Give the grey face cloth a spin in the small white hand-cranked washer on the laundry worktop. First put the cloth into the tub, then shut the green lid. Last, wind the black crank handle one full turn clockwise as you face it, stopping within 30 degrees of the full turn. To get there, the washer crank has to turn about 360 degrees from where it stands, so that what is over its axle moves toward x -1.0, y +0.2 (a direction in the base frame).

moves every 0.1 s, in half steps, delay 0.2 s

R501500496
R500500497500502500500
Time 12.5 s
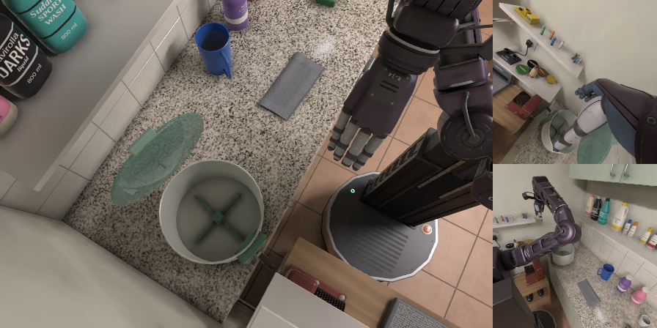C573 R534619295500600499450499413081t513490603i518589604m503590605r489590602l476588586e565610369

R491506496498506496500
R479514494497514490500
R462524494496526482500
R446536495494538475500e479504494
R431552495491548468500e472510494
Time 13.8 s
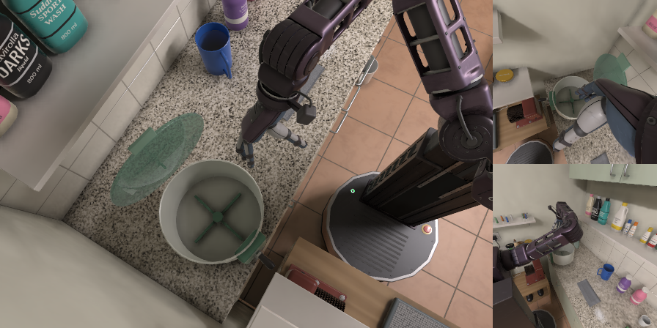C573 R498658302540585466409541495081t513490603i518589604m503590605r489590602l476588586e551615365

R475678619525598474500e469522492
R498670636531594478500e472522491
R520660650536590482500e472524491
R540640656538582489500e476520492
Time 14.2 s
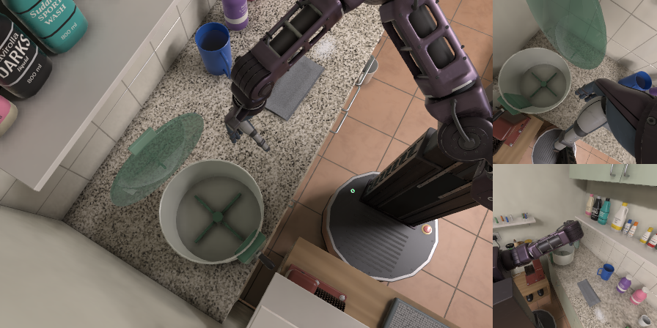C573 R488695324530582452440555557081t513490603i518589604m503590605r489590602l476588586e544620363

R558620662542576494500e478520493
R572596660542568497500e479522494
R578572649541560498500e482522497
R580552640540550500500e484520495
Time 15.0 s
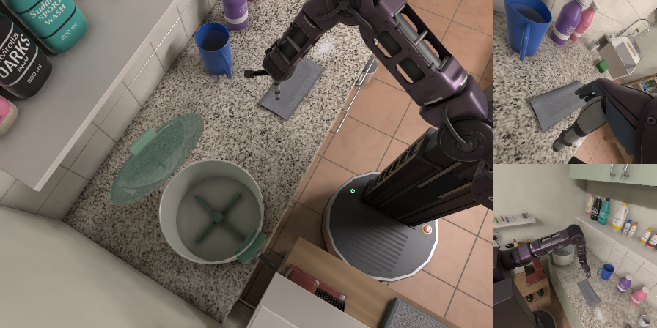C573 R512733386502599485520514597081t513490603i518589604m503590605r489590602l476588586e538627362

R535496546516514502500
R522496527510508500500
hold
hold
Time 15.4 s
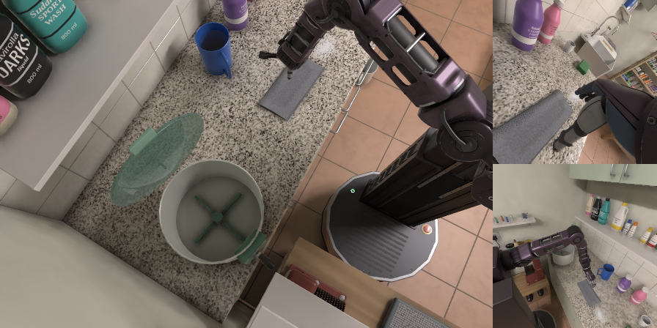C573 R520734399500600498532502595081t513490603i518589604m503590605r489590602l476588586e537629362

hold
hold
hold
R502498494
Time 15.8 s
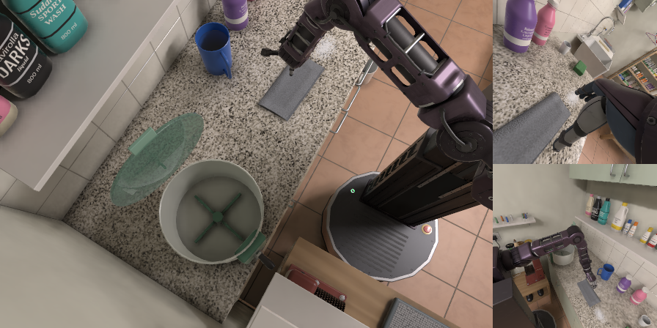C573 R521734400500600500534500594081t513490603i518589604m503590605r489590602l476588586e537629361

hold
R502498494
hold
hold
hold
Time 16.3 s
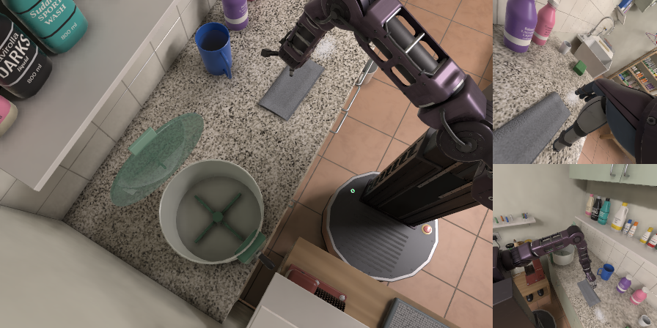C573 R521734400500600500534500594081t513490603i518589604m503590605r489590602l476588586e537629361

R502508497e500512500
R502522497e500526500
R501538496e499542502
R500548497e494552501
R501550498e493554500
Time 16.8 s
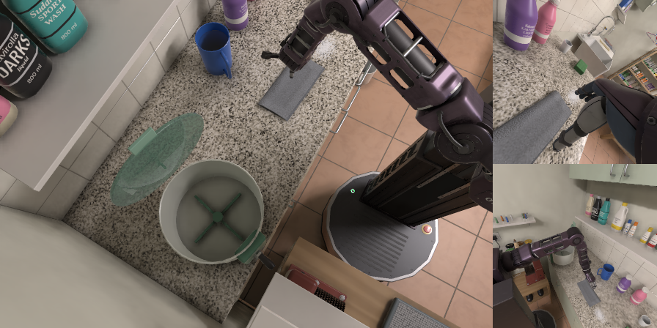C573 R521737400500600500534500594081t513490603i518589604m503590605r489590602l476588586e537631361

R501544498e496548499
R501540496e498544499
R501536496e502540501
R501524496e506530502
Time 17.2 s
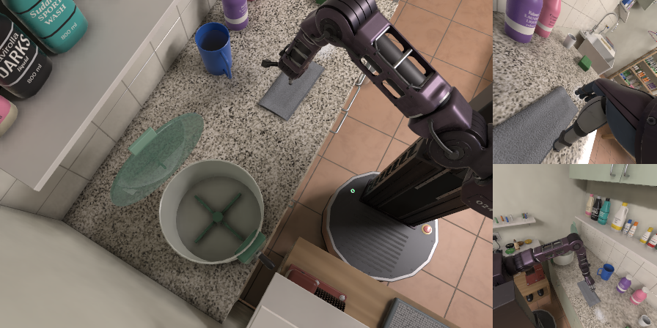C573 R521747400500600500534500594081t513490603i518589604m503590605r489590602l476588586e536641361

hold
hold
hold
hold
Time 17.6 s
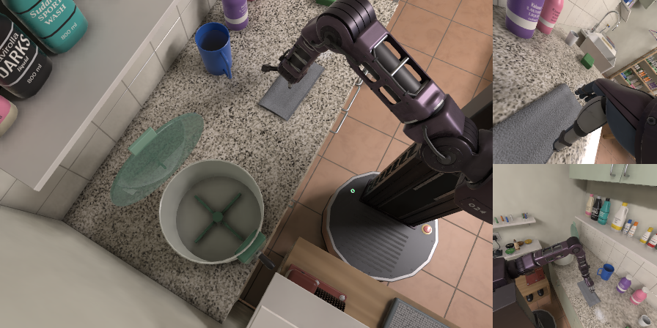C573 R521751400500600500534500594081t513490603i518589604m503590605r489590602l476588586e537646361

hold
R499528502500502500500
R495558506
R492576507500504500500
R492574507
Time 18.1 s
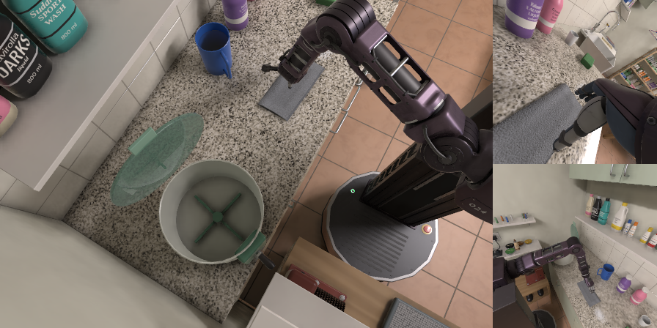C573 R521753400500600500534500594081t513490603i518589604m503590605r489590602l476588586e536648361

R495560504502502501500e463568472
R498542499e468550469
R502530497
R502526497
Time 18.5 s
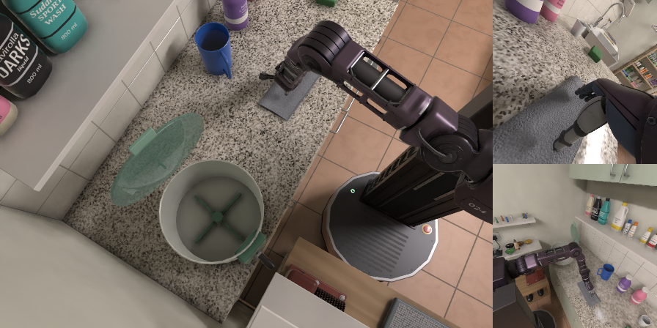C573 R519769402500600499536500593081t513490603i518589604m503590605r489590602l476588586e528663358

R502516497
hold
hold
hold
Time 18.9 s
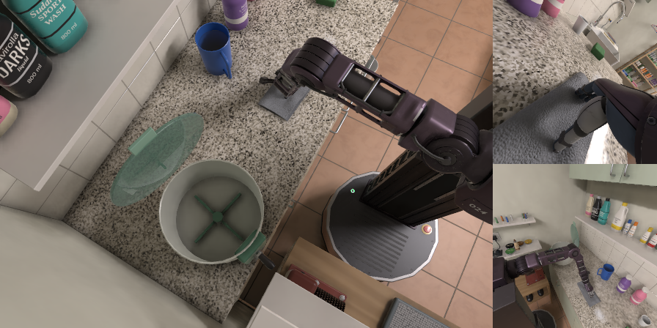C573 R520773402500600501536499593081t513489603i518589604m504589605r489590602l476588586e525669354

Rt500505501i500495501m500494500r500495500l500497502
hold
Ri500493501r500495500l500497502
Rt500511502i500492501m500493501r500495500l500496502
Rm500493501r500495500
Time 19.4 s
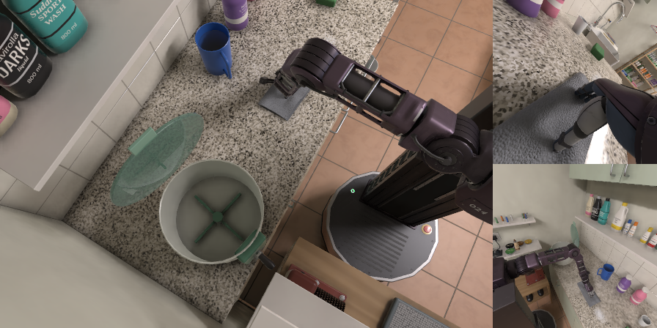C573 R520773402500600501536499593081t512489603i518587605m504587604r490586602l476586587e525669354

Ri500493501m500493501r500495500l500497502
Rt500508501i500493501m500494501r500495500
Rt500508501m500494501r500495500l501497501
Ri500494500r500495500l501495502
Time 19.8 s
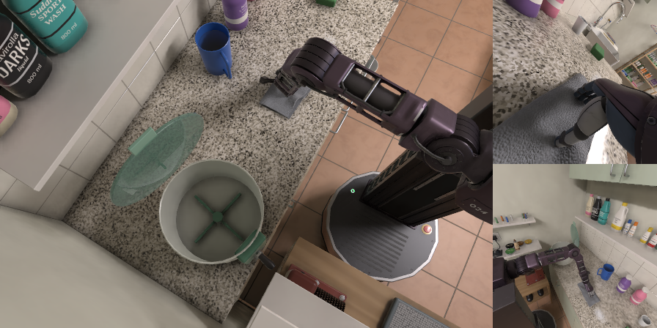C573 R520773402500600501536499593076t512494604i518583605m504582605r490581602l476582589e525669355

Rt501508500i500494500m500495500r500494500l500494502
Ri500494500m500495500r500495500l500495501
Rt501508500i500493500m500495500r500495500l500495500
Rt500507501i500493501m500495501r500495500l500496500
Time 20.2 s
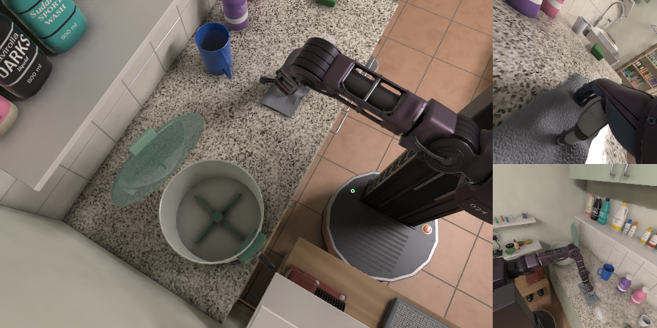C573 R520773403500600501536499593068t512498604i518579605m504578605r490575602l477574592e525669355

Rt500507501i500493501m500495501r500495500l500496500
Ri500493500m500495500r500495500l500496500
Ri500495500m500495500r500495500l500496500
Ri500495500m500495500r500495500l500496500
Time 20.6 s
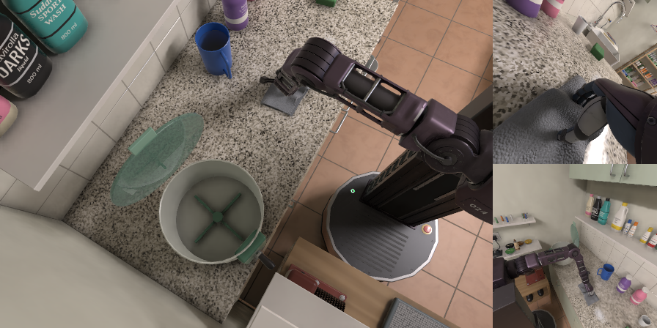C573 R520773402500600501536499593061t512501604i518575605m503575605r490570602l477569592e526669355

Ri500494500m500495500r500495500l500496500
Rr500495500l500496500
Rt500501500m500495500r500495500l500496500
Ri500494500m500495500r500495500l500496500
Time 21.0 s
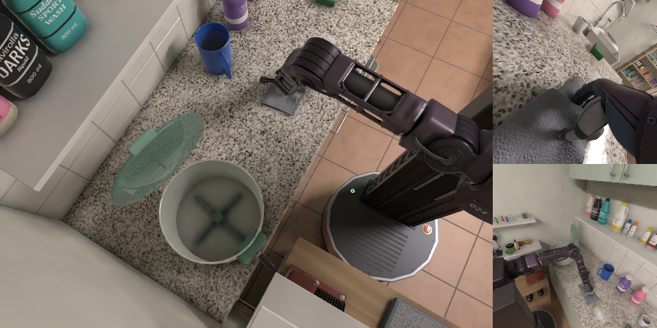C573 R520773402500600501536499593056t512502604i518572605m503571605r490565602l477564592e526669355

Rr500495500l500496500
Ri500495500m500496500r500495500l500495500
Ri500495500m500496500r500495500l500495500
Rr500495500l500495500
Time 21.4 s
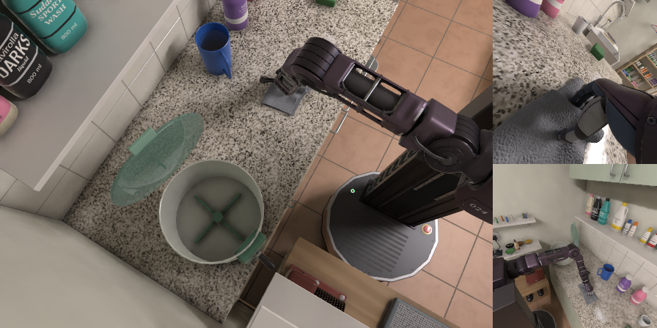C573 R520773403500600501536499593053t512501604i518568605m503567605r490560602l477559592e526669355

Ri500495500m500496500r500495500l500494500
Ri500495500r500495500l500494500
Rm500496501r500494500l500494500
Ri500495500m500499501r500494500l500494500
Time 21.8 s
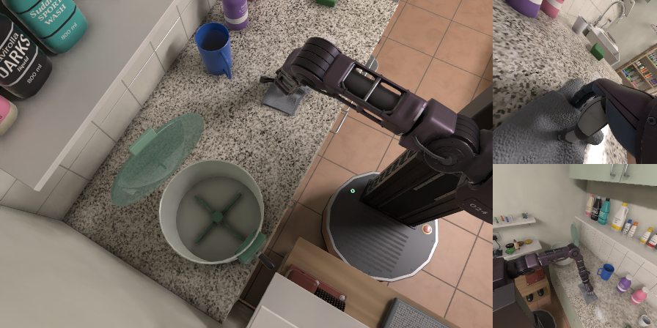C573 R520773403500600501536499593050t512501604i518565605m503563605r490554602l477552592e526669355

Rt501517500i500493499m500498500r500506499l500511500
Rt502533496i499486497m500494498r500507499l500512500
Rt504545489i499480494m500490497l501510499
Rt504540486i499479494m500487497r500498500l501498499
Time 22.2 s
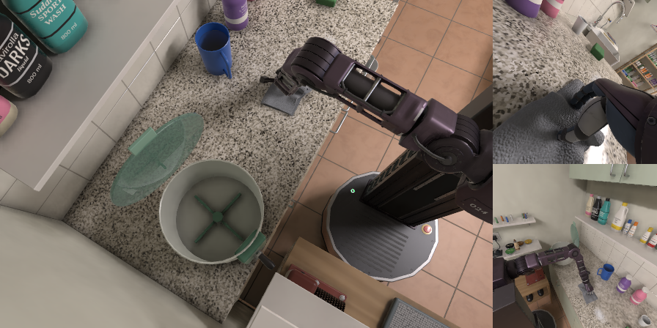C573 R520773403500600501536499593046t512502604i518562605m503561605r490551603l476548592e526669355

Rt503527487i500482494m500486497r500492500l500492500
Rt503525488i500482494m501487497r500491500l500491500
Rt503526487i500481494m501487497r500491500l500492500
R490494490497496500500t503528486i499481493m501488497r500492500l500494500
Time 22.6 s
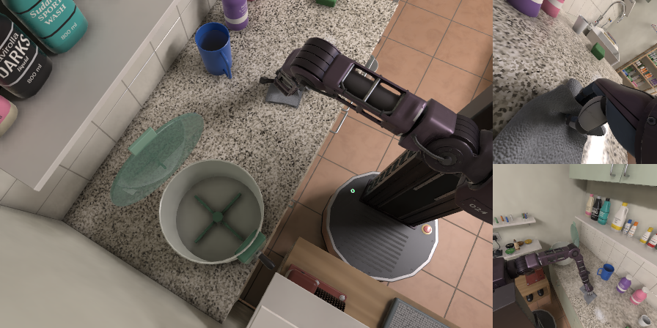C573 R520773402500600500536500593011t514528602i517550603m503553603r490554602l477554592e525669354

R472470481493492502500t503530485i500480492m500487496r500492499l500495500e506464502
R456444472492488504500t504531484i501479491m500487496r500493499l500496500
R449420464489484504500t503533483i500478490m501487495r500494499l500496500
R450414460489482504500t503534482i499477490r500494499l500496500
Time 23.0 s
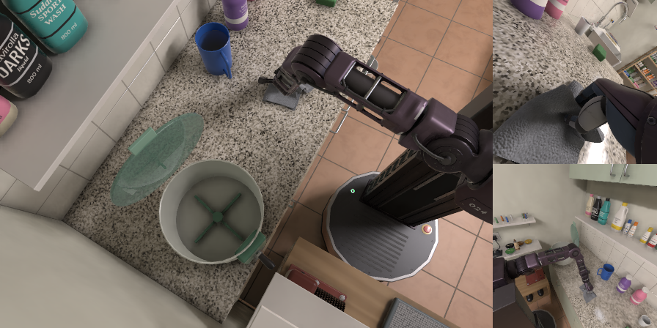C573 R517771401499600498534502594009t515527603i517548604m504547604r489546603l477546592e526666355

R451412456489482504500t502536482m501488495l500496500
R453416452489484504500t502536481i499477490m498488495r501496499
R453416450486484505500t501538480i499477489m498488495
R457418445486484505500i498476489m498487494
